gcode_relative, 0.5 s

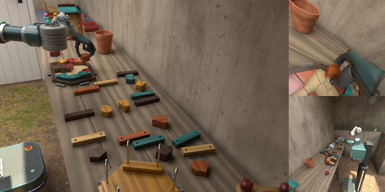R 539 -58 100, 0 1 -100, 99 -16 0, 45, tips 15 15 124, 24 75 125, 6 76 125, -10 43 56, -22 42 51. Base. Camera 204 -1328 625, 43 73 -52, 88 -48 5

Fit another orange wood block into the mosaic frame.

G91 G1 X-91.8 Y-31.3 Z-10.6 A-0.1 B0.1 C-11.2 S30.7
